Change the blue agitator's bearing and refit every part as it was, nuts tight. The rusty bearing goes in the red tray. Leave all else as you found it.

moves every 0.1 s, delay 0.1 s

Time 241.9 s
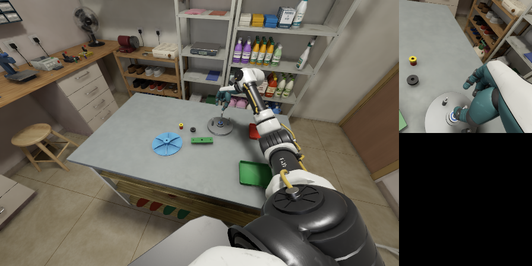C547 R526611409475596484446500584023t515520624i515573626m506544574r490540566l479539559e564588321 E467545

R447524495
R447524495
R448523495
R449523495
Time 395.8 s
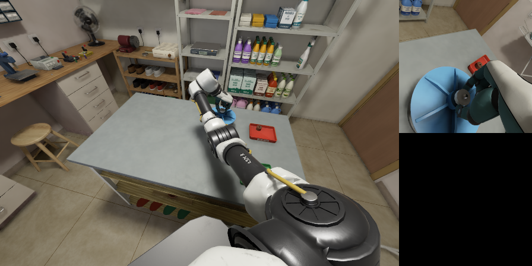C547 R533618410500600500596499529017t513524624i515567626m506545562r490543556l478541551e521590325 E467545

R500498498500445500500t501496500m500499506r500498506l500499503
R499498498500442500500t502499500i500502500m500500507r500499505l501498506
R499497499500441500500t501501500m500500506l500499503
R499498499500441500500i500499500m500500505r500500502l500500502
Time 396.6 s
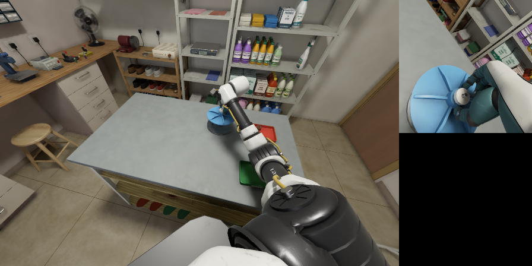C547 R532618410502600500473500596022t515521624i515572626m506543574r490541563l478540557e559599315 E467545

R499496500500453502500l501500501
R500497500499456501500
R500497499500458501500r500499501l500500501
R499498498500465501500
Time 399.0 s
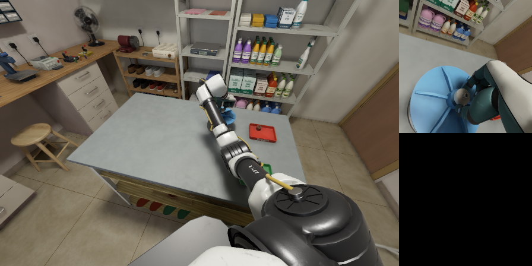C547 R533618410500600500576500565013t514526624i515565625m507544566r490541558l479540553e530600320 E467545

R499497499499539500500m500501498r500501498l500501498
R499497499499534500500
R500497498500523500500
Rt506518495m500500499r500502499l500501499
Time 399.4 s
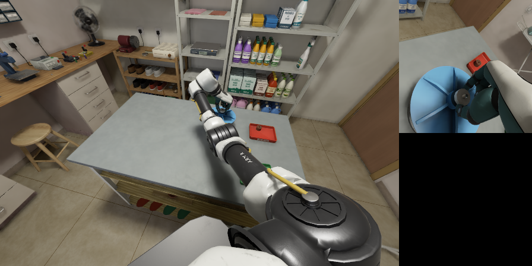C547 R532618410500600500599500512013t513526624i515565625m507545563r490542556l478541551e518584327 E467545

hold
hold
R500497499499496500500t503510498i501491498
R500497500499491500500t499501500i500499500r500499500
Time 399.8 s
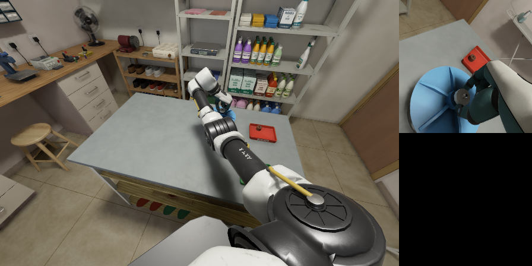C547 R533618410501600501600499504014t514526624i515565625m507545563r490543555l478542550e517581328 E467545

R501498500499480500500t499498500i500502500
R501498499500468501500t499496500i500504500
R501498498500457501500t500496500i500504500
R500498498499450500500
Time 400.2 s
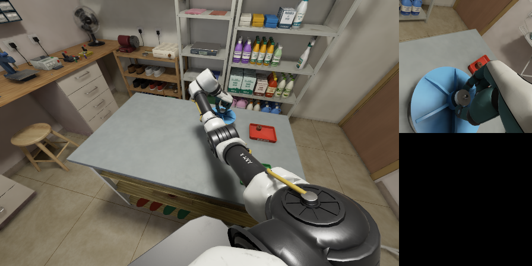C547 R533618410500600501596499529018t513523625i515568625m507545563r490542555l478542550e521590325 E467545

R500498498499445500500t500499500i500502500m500500502r500499502l500499501
R499498499500443500500t501500500m500499506r500499504l501498505
R499497499500442500500t502500500m500498507r500498508l501499503
R499497499500441500500m500499507l501499506
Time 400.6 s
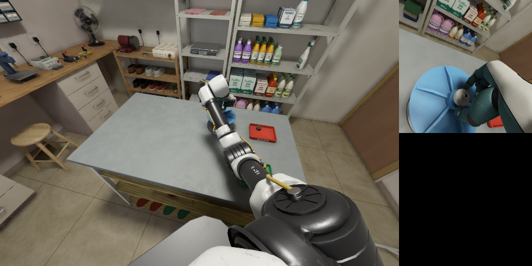C547 R533618410501600500551500586022t513521624i515571626m507544565r490541557l478541552e538603317 E467545

R499497499500442501500i500501500m499500506r500500503
R499498499500442501500m499501503r500500502l500499504
R499498499500445501500m500500502r500500502
R500497499499450501500
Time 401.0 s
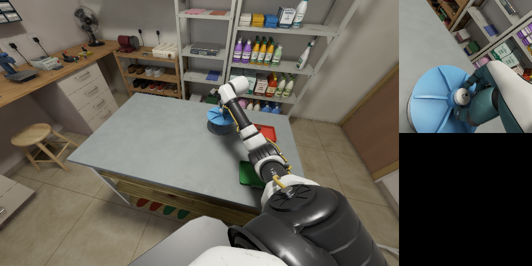C547 R532618410502600500473500596022t515521625i515573626m506543573r491540563l479540558e559599315 E467545

R500497499499453502500m500500501r499500502l500500501
R500497499499456501500
R500498499500458501500r500500501
R498497499500464501500m500500501
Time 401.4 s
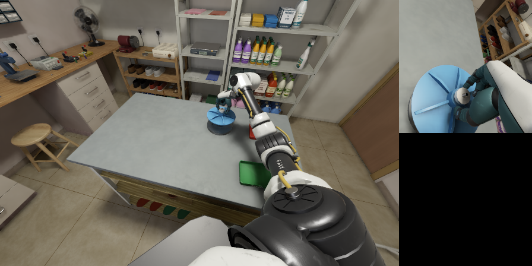C547 R532619410501600500419501559022t515521624i515573626m506543573r490540566l478539559e560590321 E467545

R498497498500479501500
hold
hold
hold
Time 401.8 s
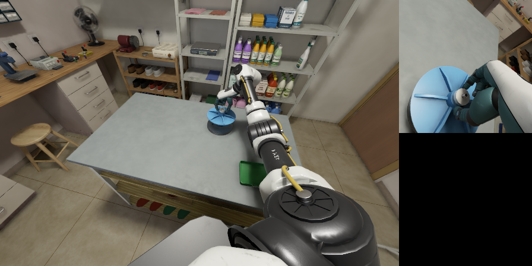C547 R532618410500600500405500530022t515521624i515573626m506543574r490540566l478539559e554582327 E467545

hold
hold
R499498498501504500500t500510500i500489500
R499498498501509499500t500513500i501487500
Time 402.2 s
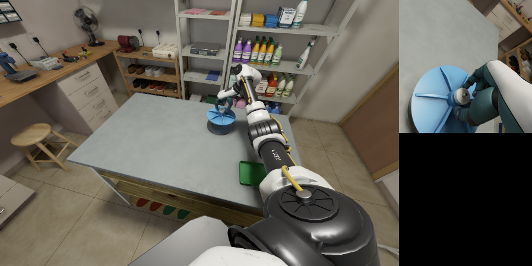C547 R532618410500600500405500530022t515521624i515573626m506543574r490540566l478539559e553582327 E467545

R500498498500520499500t500512500i501488500
R500498498500531500500t501503499i501495498
R500499497500540500500t503510496i502489495m500500497r500500497l501500498
R500499497501545500500t504516494i503483493
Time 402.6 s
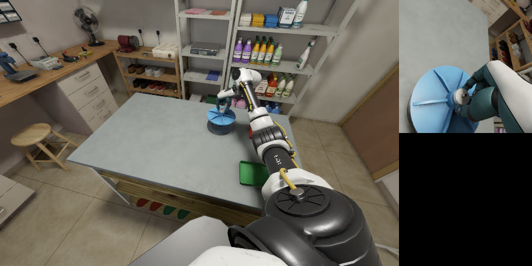C547 R532618410501600500416501553014t514526626i515567627m506543574r490540566l478539559e559589322 E467545

R499498498501548500500m500500497r500500497l501501497
R498497497501551501500t503516496i502481495m500500497r500500497
R498497497500554501500i502482495m500500497r500500497l500500498
R498498498500557500500t504516496m500500497r500500497l500500498
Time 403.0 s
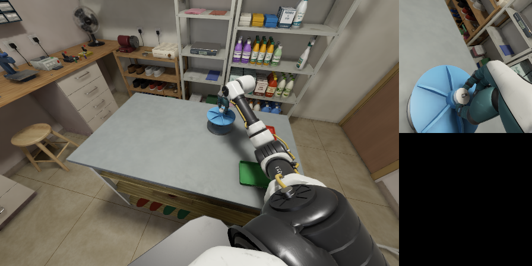C547 R532618410500600500465500594012t514527624i515567625m506543571r490540563l479540556e561598315 E467545

R498498498500559499500m500500497r500500497l500500498
R498498498500560499500
R498498498500559499500m500500497r500501497l500501498
R498498498500559499500
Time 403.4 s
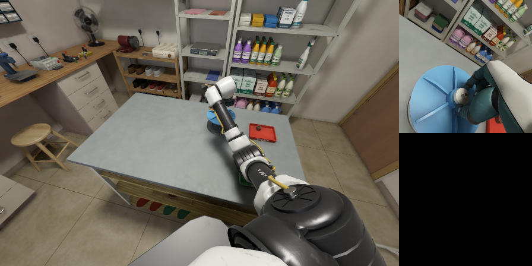C547 R532619410499600500544500590012t514527624i515566625m507543567r491540559l479540554e541603316 E467545

R498497498500557499500t504517495m500500497l500501498
R498497499500548499500m500501498r499501499l500501498
R498497499500538499500
R499497499500533500500
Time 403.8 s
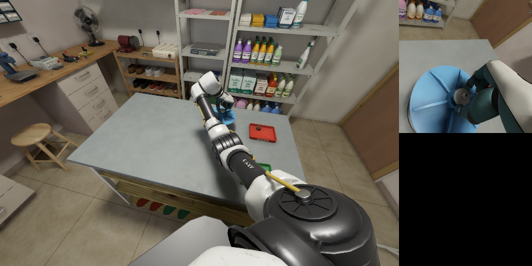C547 R533619410500600501593500536013t513527624i515566625m507544564r490541557l478541552e523593324 E467545

R499497499500523500500t506517495i503484495m500501499r500502499
R499497499500511500500
hold
hold
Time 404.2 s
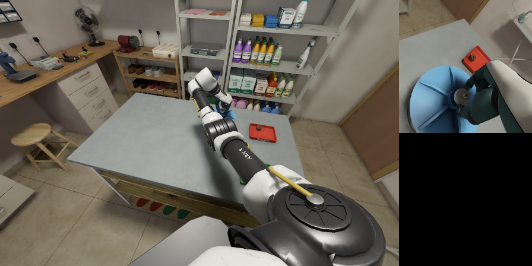C547 R533619410500600501600500504013t513527624i515566625m507545563r490543556l478542551e517581329 E467545

R500497500499496500500t505515496i502486496
R500497500499490500500t502506499i500494499
R500497500500479500500t500499500i500501500
R500497500500468500500t500497500i501503500
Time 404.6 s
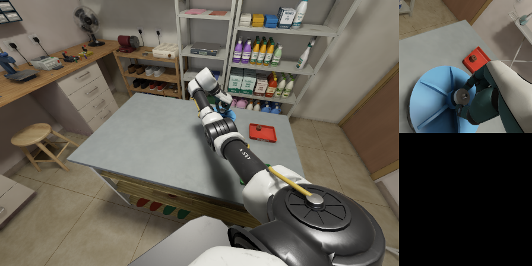C547 R533619410500600500600500509014t514526624i515566625m507545562r490543556l478542551e518583328 E467545

R500498500500457500500t500496500i501504500
R500498499499450500500t500497500i500504500
R500498498500445500500
R500497498500442500500t501499500m500499505r500499502l500499501
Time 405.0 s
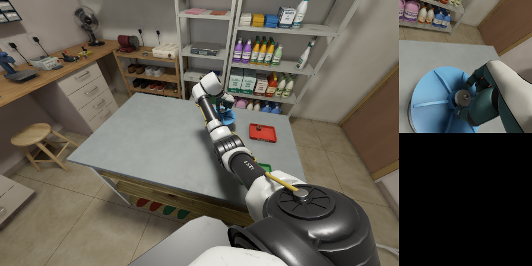C547 R533619410500600500581500559020t513522624i516571626m507545562r490543556l478542551e528598320 E467545

R500497498500442500500m500499506r500497504l501497503
R499497499500441500500m500500506r500498506l501498505
R499498499500442501500t501500500m500500506r500499503
R499498499500442501500m500499505r500500502l500500502
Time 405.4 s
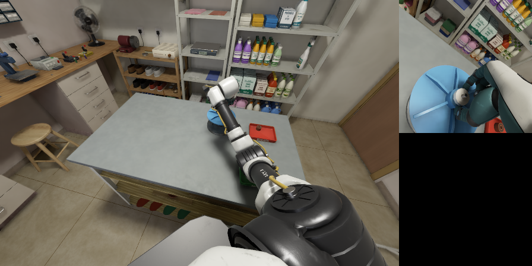C547 R533619410501600500513500599021t514521624i515572626m507544568r490541560l479539554e549603315 E467545

R499497499500446501500m500499504r500500502l500500502
R499497499500450501500
R499497499499453501500r500500502
R500497499499457501500m500500501r500500502l500500502
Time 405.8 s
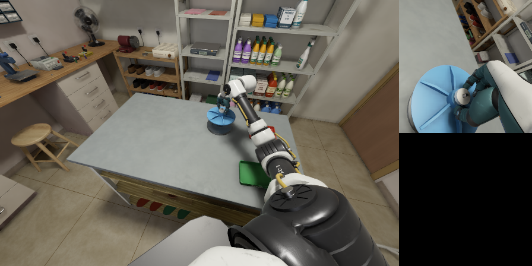C547 R532619410501600500441500581021t515521624i515572626m507543573r490541563l478539557e563595317 E467545

R500497500500458501500r500500502
R499498499500464500500r500500502
R498498497500479500500l501500501
hold
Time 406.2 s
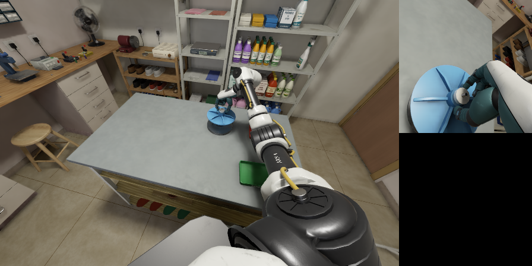C547 R532619410500600500407500536021t515521624i515572626m507543574r490541565l478539559e555584326 E467545

hold
R501497498500500500500
hold
hold
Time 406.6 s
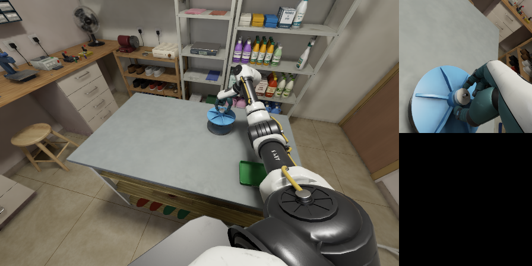C547 R532618410500600500405500530021t515521624i515572626m507543574r490541566l479539559e553583327 E467545

R499498499501504500500t500503500i500496500
R499498499501510500500t500512500i500487500
R500499498500521500500
R500498497500531500500t500507500i500496499
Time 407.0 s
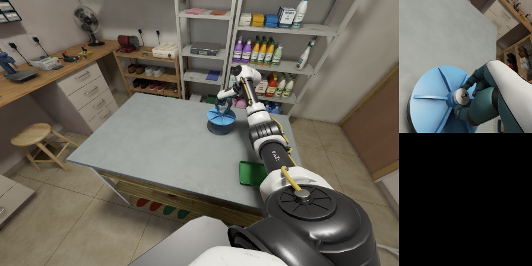C547 R532618410500600500407500535015t515525624i515568626m507543574r490541566l479539559e555584326 E467545

R500499497500540500500t501505498i501493497m500500499
R499499498501544500500t502511496i502485495m500500497r500500497l500500498
R499498498501548500500t503516495i503480494
R499498498501551500500m500500497r500500497l501500497
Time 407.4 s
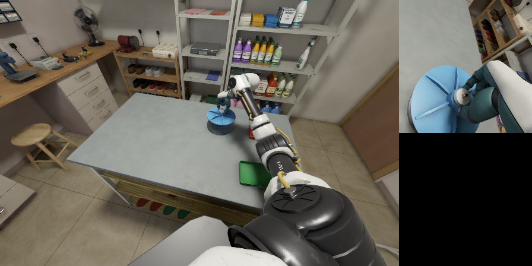C547 R532619410501600500435501576013t514527624i515567626m507543573r490541565l479539559e562593318 E467545

R499498498500554500500t503517495i503481494m500500497r500500497
R499498498500557500500m500500497l501501498
R499498498500560500500m500500497r500500497l500500498
R498498498500560500500
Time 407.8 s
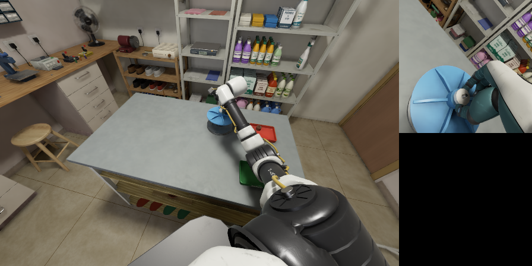C547 R532619410500600500503500600013t514527624i515565626m507543569r490541561l479539556e552602315 E467545

R498498498500560499500m500500497r500500497l500500498
R498498498500560499500
R498498498500556499500m500500497r500501497l500501498
R498497498500547499500
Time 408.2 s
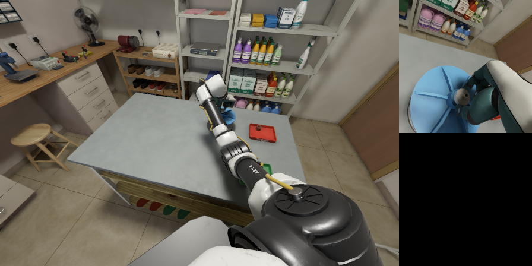C547 R533619410499600500576500565013t514526624i515565625m507544566r490541558l479540553e530600320 E467545

R498497498499539499500
R498498498499534500500m500501499r499501499l500501499
R498497498500523500500
hold
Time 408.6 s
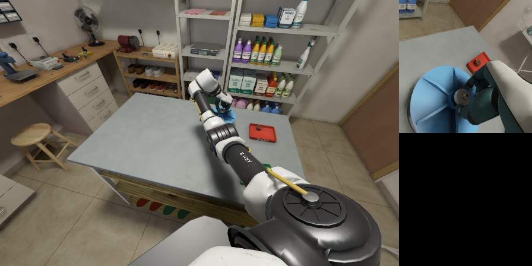C547 R532619410500600500599500512013t513527624i515565625m507544564r490542557l479541552e518584327 E467545

hold
hold
R499497499499496500500t503510498i502490497
R500497499499490500500t500501500i500499500
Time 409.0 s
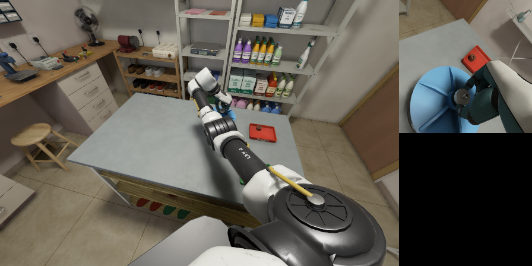C547 R532619410501600501600499503013t513527624i515565626m507544563r490542556l478541551e517581329 E467545

R500497499500479500500t500498500i500502500
R500498500500468501500t500496500i500504500
R500498499499457500500t500495500i500506500m500499502r500499502l500500502
R501498498499450500500t500495500i500505500m500499506r500500504
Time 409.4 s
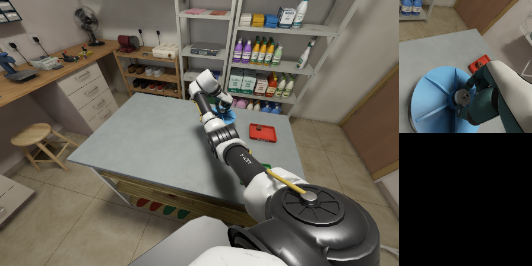C547 R533619410500600501596500529017t514524624i515568626m507544563r490542556l478541551e521590325 E467545

R500498498500446500500t501498500m499499507r500499503l501498505
R500497499500443500500t501500500m499500506r500499506l500499503
R499497499500441500500t501501500i500499500m499500505l501498505
R499497499500441501500m500500502r500500504
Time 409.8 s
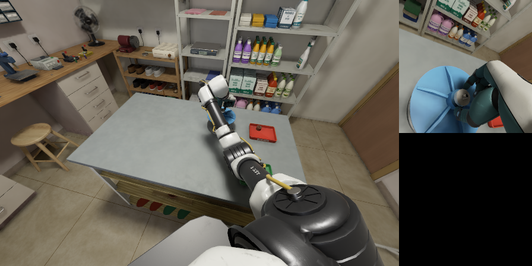C547 R533619410501600500551500586022t514521624i515573626m506543570r490541561l478540556e538603317 E467545

R499498499500441501500m500500502r500500502
R499498499500442501500m500501502r500500502l500500501
R499497499500446501500
R500497499500450501500
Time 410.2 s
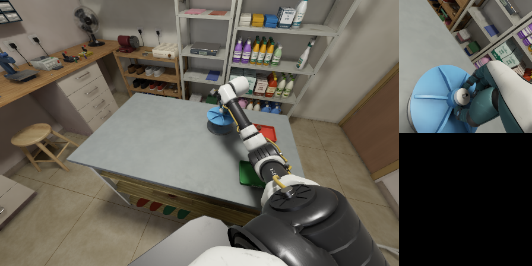C547 R532619410501600500473501596021t514521624i515573626m506543573r490540565l479539559e559599315 E467545

R500497499500454501500
R500497499499456501500
R500497499500458501500
R498497499500465501500
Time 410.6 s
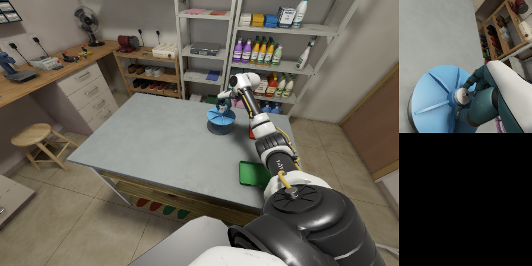C547 R532619410501600500419501559022t514521624i515572626m506544574r490540566l478539559e560590321 E467545

R498498498500479500500
hold
hold
hold
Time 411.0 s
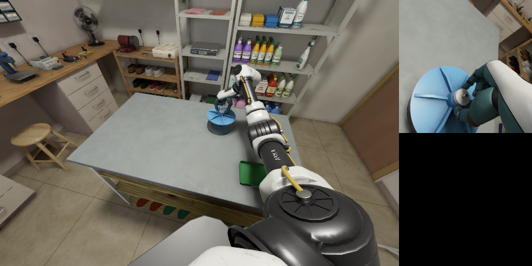C547 R532619410500600500404500529022t514521624i515572626m506544574r490540566l478539559e553583327 E467545

hold
hold
R499498498500504500500t501509501i501489500
R499498498500510500500t501511500i501487500
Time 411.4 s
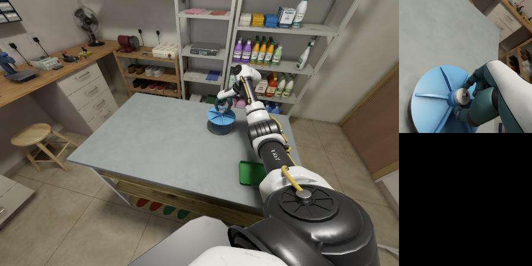C547 R532619410500600500405500530022t514521624i515572626m506544574r490540566l478539559e553583327 E467545

R501498498500521500500t500512500i500491500
R500498498501531500500t500504498i500495498
R500498498501540500500t502510497i502488496m500500498r500500498l501501499
R499499498501545500500t503516495i503481494m500500497r500500497l501500497
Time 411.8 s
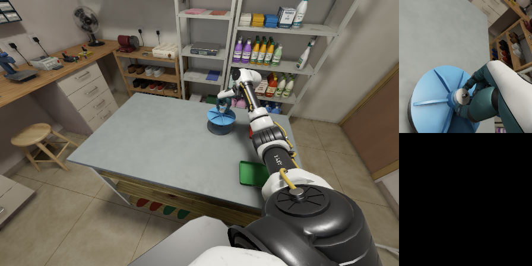C547 R532618410501600500416501554014t514526625i515567627m506544574r490540566l478539559e559589322 E467545

R499498498500548501500t503518495i503481494l501501497
R499498497500550501500t502518495i502480494m500500497r500500497
R499498497500554500500t503518495m500500497r500500497l501500498
R499498498500557500500m500500497l500500498
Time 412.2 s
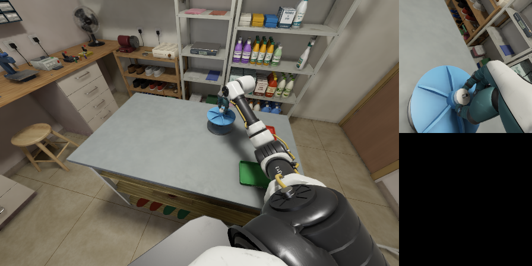C547 R532619410500600500465500594013t514527624i516565626m506544571r490540563l479540556e561598315 E467545

R499498498500559500500m500500497r500500497l500500498
R499498498500559500500
R499498498499559499500m500500497r500501497l500501498
R499498498499559499500
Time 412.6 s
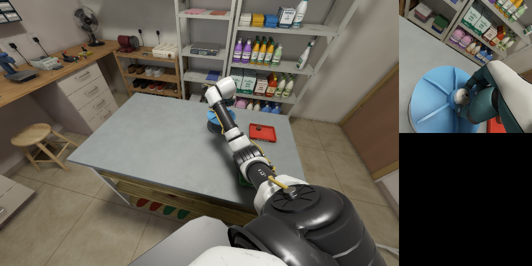C547 R532619410499600501544500590013t514526624i515565626m506544568r490540559l479540554e541604316 E467545

R499498497499556499500i503482494m500500497r500501498l500501498
R498498497500548499500
R498498498500540500500m500501497r500501499l500501499
R499498498499534500500
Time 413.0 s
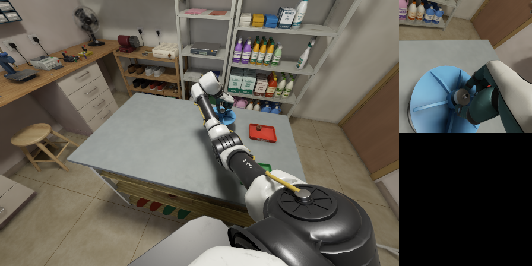C547 R533619410500600501593500536013t514526624i515565626m506544564r490541557l478541552e523593323 E467545

R499497497499523500500
Rr499501499
hold
hold
